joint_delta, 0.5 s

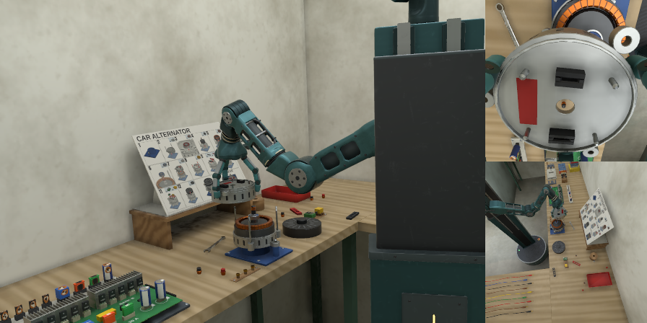R joints -73 54 83 -23 -102 -155, 287 520 216, 0 -1 -100, -81 -59 0, 128, tips 0 -72 153, 62 36 153, -63 36 153. Torso joints 672. Base. Camera -1073 107 552, 95 26 -18, 26 -96 -6

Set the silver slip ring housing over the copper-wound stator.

R532447598533476449485t500548496i435468483m566467484 B500500500
